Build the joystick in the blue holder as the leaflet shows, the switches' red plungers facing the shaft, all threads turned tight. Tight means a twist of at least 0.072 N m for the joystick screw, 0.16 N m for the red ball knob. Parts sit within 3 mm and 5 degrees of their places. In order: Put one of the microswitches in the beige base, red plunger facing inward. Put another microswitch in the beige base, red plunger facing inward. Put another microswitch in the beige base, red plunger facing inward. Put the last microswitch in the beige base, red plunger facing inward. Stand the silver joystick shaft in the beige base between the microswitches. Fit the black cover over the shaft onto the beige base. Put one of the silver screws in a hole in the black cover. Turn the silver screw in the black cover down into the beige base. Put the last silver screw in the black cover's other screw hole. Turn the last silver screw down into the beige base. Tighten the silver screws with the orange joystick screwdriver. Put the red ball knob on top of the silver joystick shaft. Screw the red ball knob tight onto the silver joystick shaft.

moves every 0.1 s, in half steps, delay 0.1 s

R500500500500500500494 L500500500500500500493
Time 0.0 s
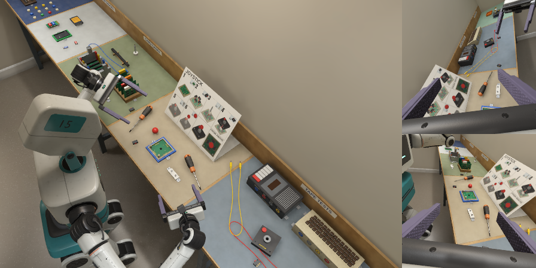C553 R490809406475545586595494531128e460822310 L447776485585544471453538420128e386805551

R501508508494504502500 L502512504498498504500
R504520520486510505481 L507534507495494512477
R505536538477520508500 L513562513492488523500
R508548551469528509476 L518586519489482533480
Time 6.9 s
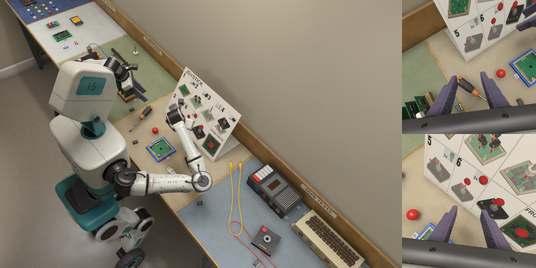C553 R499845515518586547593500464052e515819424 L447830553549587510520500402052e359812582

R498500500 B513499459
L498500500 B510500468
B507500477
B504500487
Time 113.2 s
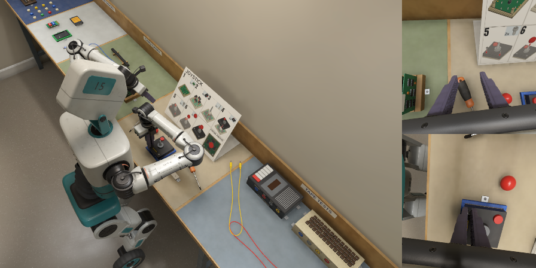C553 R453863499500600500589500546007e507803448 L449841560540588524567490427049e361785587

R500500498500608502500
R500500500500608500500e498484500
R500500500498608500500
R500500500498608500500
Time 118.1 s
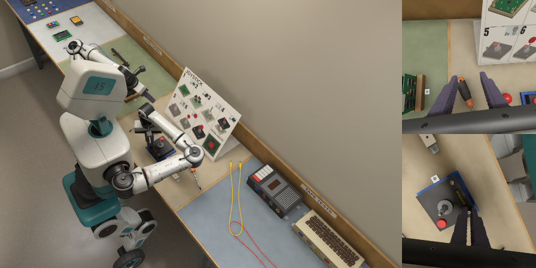C553 R453863499500600500401500515007e507807448 L449841560540588524567490427049e361785586

R500500500500606500500
R500502500500606500500
R500502500500606500500
R500502500500606502500
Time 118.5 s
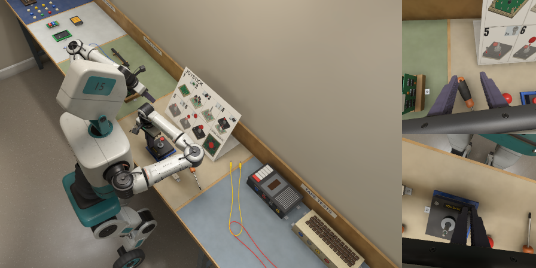C553 R453863499501600500434500575007e507806448 L449841560540588524567490427049e361785586

R500502500500606502500
R500502500500606500500
R500502500500606500500
R500502500500606500500
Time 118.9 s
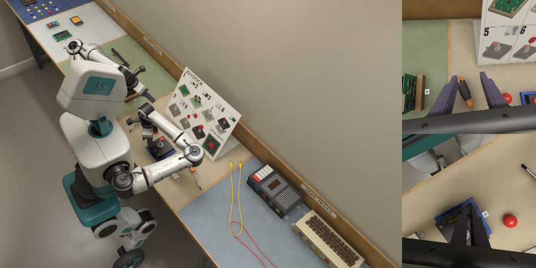C553 R453863499500600500508500600007e507805448 L449841560540588524567490427049e361785586

R500502500500606502500
R500502500500608502500
R500502500500608500500
R500502500500606500500
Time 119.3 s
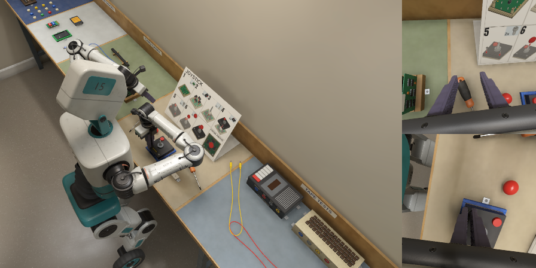C553 R453863499500600500577500563007e507804448 L449841560540588524567490427049e361785587

R500502500500606500500
R500502500500606500500
R500502500500606500500e500486498
R500502500500606500500
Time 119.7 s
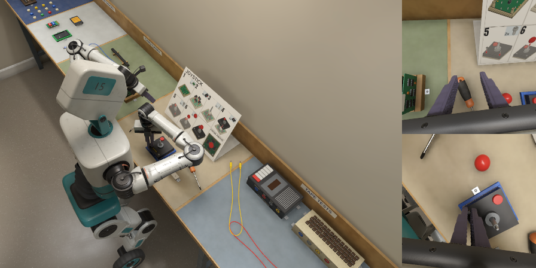C553 R453863499500600500598500479007e507801448 L449841560540588524567490427049e361785586

R500502500500606500500
R500502500500606502500
R500502500500606502500
R500502500498608500500
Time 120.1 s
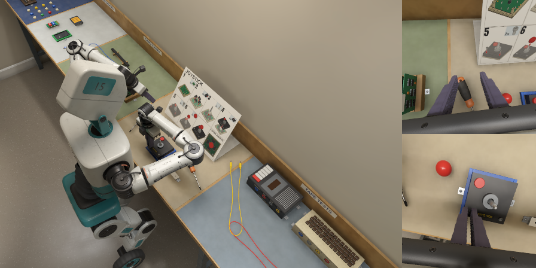C553 R453863499500600500561500421007e507800447 L449841560540588524567490427049e361785586

R500502500498608500500
R500502500500606500500
R500502500500598500500
R502502500500562500500
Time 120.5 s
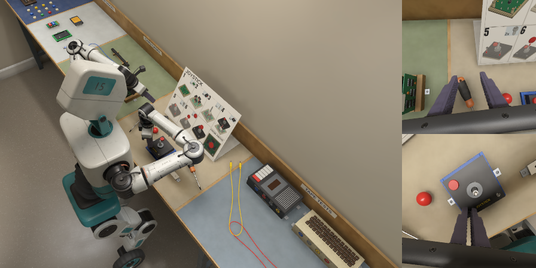C553 R453863499500600500486500401007e507797447 L449841560540588524567490427049e361785586

R500500500500524500500
hold
hold
R500500500500500500510
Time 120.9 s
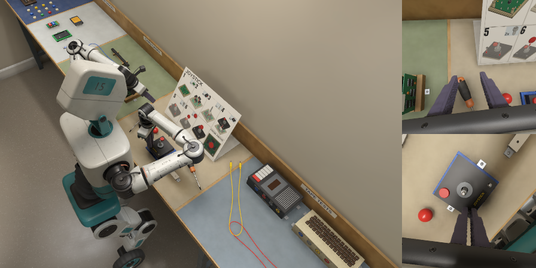C553 R453863499500600500459500409007e507796447 L449841560540588524567490427049e361785586

R500500500500500500507
hold
hold
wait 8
R500496500500498500500
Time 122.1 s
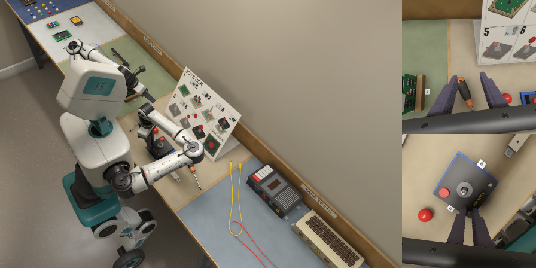C553 R453863499500600500459500409014e507796447 L449841560540588524567490427049e361785586

R502480498498490500500
R504462498494480499507
R511446493490460497500
R521436490486440497513
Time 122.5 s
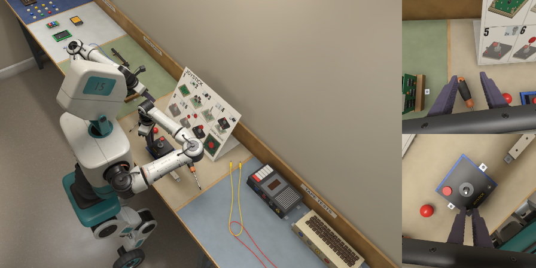C553 R454855499501600496475497403014e506793448 L449841560540588524567490427049e361785586

R533438483482430500500e488446497
R544448478480428500505e489428483
R558460475480428502500e490434475
R568470472478428506506e491442469
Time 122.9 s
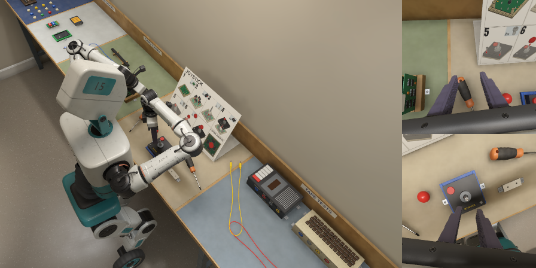C553 R464844494506598484527483405032e504780445 L449841560540588525567490427049e361785587

R578480467477428508500e493452466
R583488465477428510506e495460466
R585496465477430512500e495468470
R588504467475430514506e492470477
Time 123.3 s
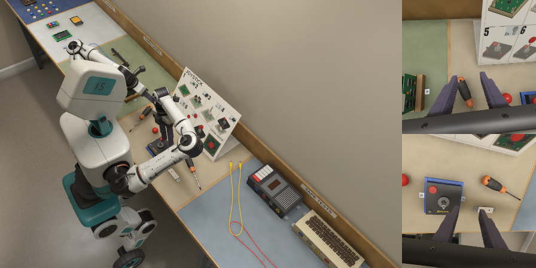C553 R479841488510596473568473431044e503773439 L449841560540588524567490427049e361785586

R582514467473430516500e493478487
R572520470473432518506e498492496
R562530475474432520500e497498506
R554542477472434522505e501512516
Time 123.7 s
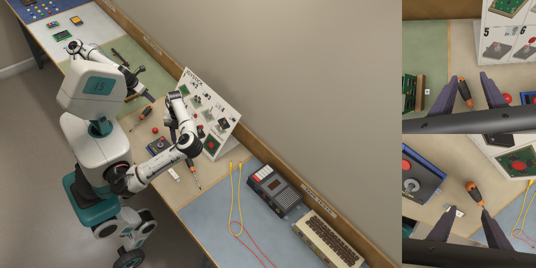C553 R497845480515590459596477486056e502769436 L449841560540588524567490427049e361785586

R541552483472436524500e508532523
R529558486474442524500
R515552491480456520500
R508538497485470513500
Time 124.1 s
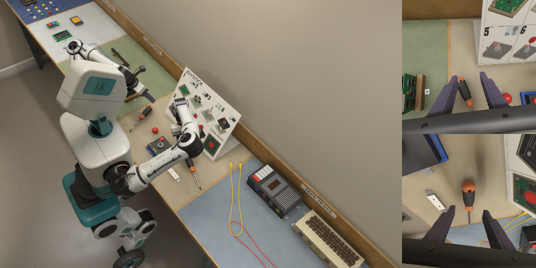C553 R504857477519584449596496529061e504777441 L449841560540588524567490427049e361785586

R502520500493484507500
R500506500498494502503
hold
hold
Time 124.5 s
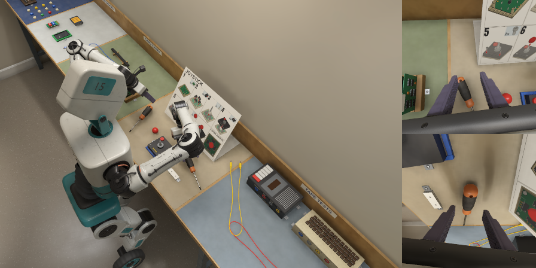C553 R505859477520583447593500536061e504779443 L449841560540588524567490427049e361785586

hold
hold
hold
hold
R500514496500502500496
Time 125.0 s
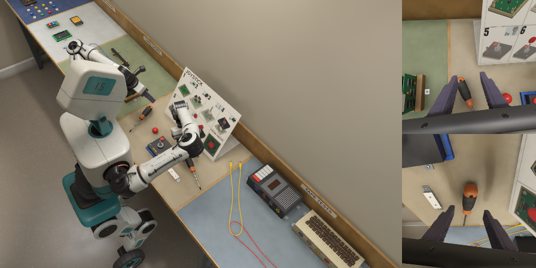C553 R504859477520583448593500536064e504779443 L449841560540588524567490427049e361785586

R497526492500502500490
R499534488
R501536488502500500488
R503534490
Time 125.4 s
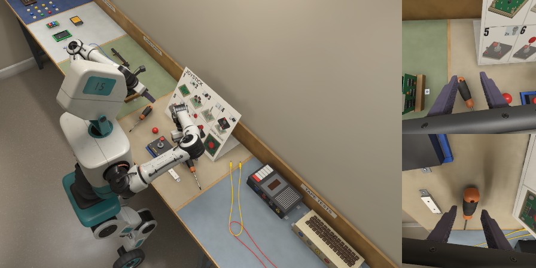C553 R504866475520583448593500536049e505782442 L449841560540588524567490427049e361785586

R503526492
R502514496
R500504498
hold
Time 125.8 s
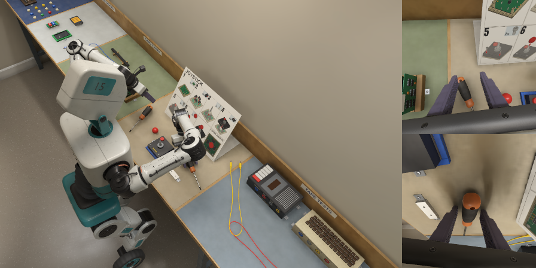C553 R505869474520583448593500535049e506783442 L449841560540588524567490427049e361785586

R500500500500500500460
R500500500500500500460
R500500500500500500460
R500500500500500500462
hold
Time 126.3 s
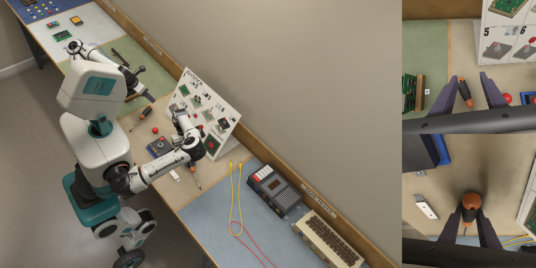C553 R505870474520583448593500536032e506783442 L449841560540588524567490427049e361785586

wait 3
R498486500501496508500
R496470500502492518500
R492454503507486532500
R486444503510478543500
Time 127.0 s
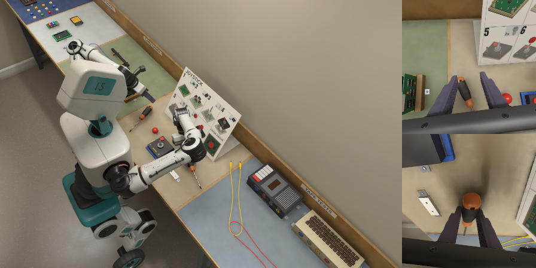C553 R504866474516585449592506538032e507782439 L449841560540588524567490427049e361785586

R480440506512474549500
R476440506514472551500
R472442506516472551500e503486466
R468444507518472549500e500482472
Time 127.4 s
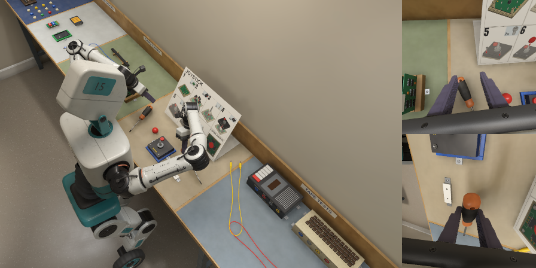C553 R500852475490591460573534559032e510780427 L449841560540588524567490427049e361785586

R463446509522472546500e504496474
R459450509524472546500e508512473
R455454510526472546500e510520477
R451456510528474546500e510522477
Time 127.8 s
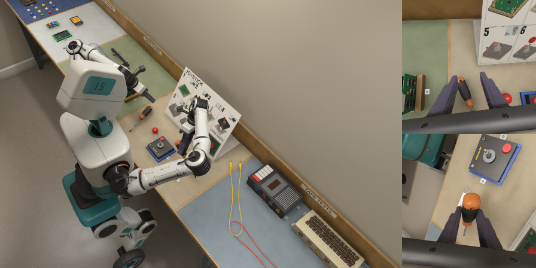C553 R492842477468590469548543576032e511780423 L449841560540588524567490427049e361785586

R447458511532474545500
R445458511534474543500
R441462511536476541500
R437464513536478541500
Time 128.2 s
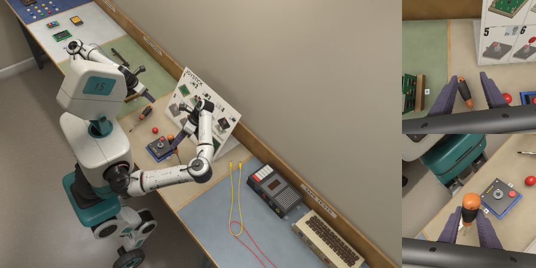C553 R481833479444580481517534592032e513786418 L449841560540588524567490427049e361785586

R435468514537480539500
R437472513537484535500e507532485
R453484508528488526500
R470494505517492517500
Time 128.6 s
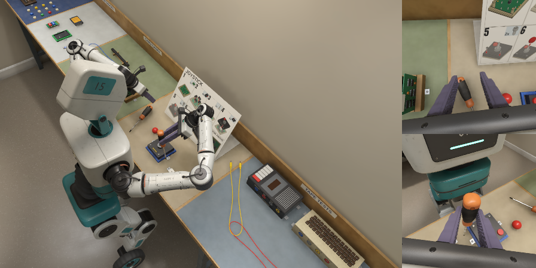C553 R466825482423564492495506600032e515795413 L449841560540588524567490427049e361785586

R486500503
R496500502502500504500
hold
hold
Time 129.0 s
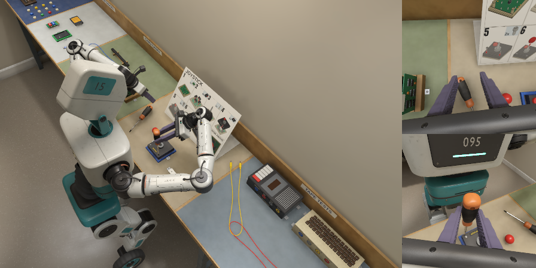C553 R463825483420560494492500600032e515797413 L449841560540588524567490427049e361785586

R501500508
R501500514
R501502510
R500504504
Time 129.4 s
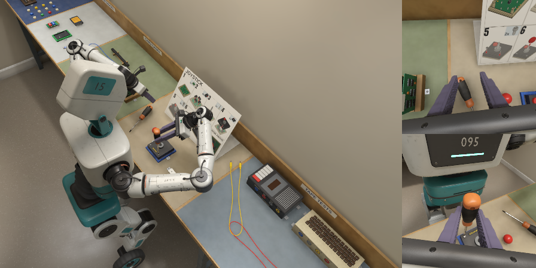C553 R463825484420559494492500600032e515797415 L449841560540588524567490427049e361785586

R500506500
R498508500
R498510500
R500510500
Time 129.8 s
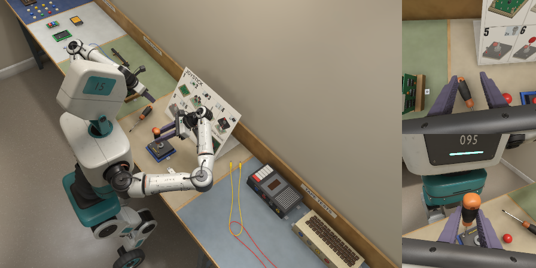C553 R463826485420559494492500600032e515798414 L449841560540588524567490427049e361785586

R500506500500510500500
R500504502500520500500
R500504500500530500500
R500504502500538498500
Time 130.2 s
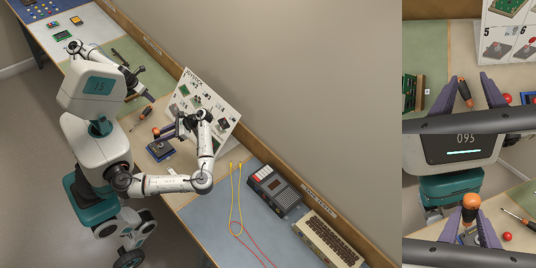C553 R463827485419559500499500600032e516798411 L449841560540588524567490427049e361785586

R502504502500540498500e490492427
R502504502498540500500
R502504502498534500500
R502504500498522498500
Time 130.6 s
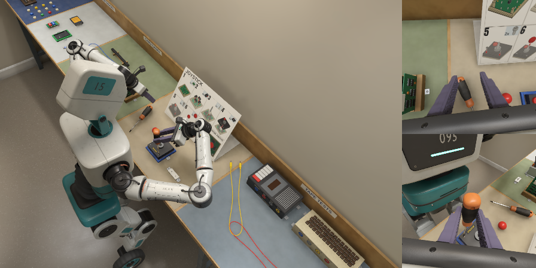C553 R463827485422559522527500596032e514798396 L449841560540588524567490427049e361785586

R502504500498502498500
R500504500498486500500
R500500500498486500500
R500494498
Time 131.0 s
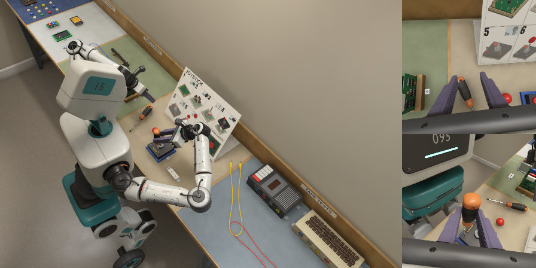C553 R463827485423559524530500595032e514798395 L449841560540588524567490427049e361785586

R500480498
R500468498
R500478500
hold
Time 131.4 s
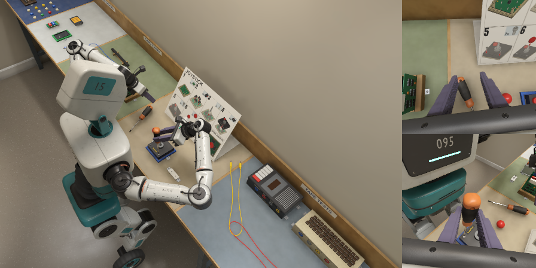C553 R463823485423559523529500596032e514796396 L449841560540588524567490427049e361785586

hold
R498478500500490498500
R494454502499480494500
R485440513499468492500
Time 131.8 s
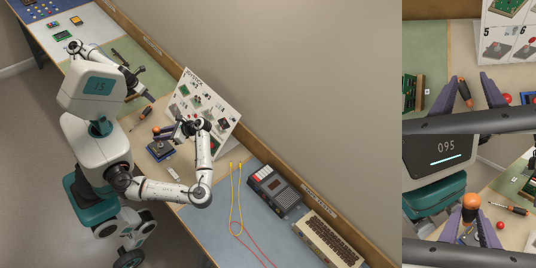C553 R463821485422560521526500597032e514795397 L449841560540588525567490427049e361785586

R476442526499460494500e499456606
R464468545500456498500e491468627
R457502556500456500500e483490636
R464542545498456504500e480518622
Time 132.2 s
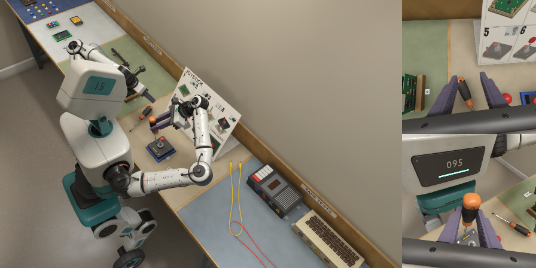C553 R457810492423563495493500600032e512787427 L449842560540588525567490427049e361785586

R476568526499460506500
R489568509501470506500
R496550500500482504500
R500528498500492502500
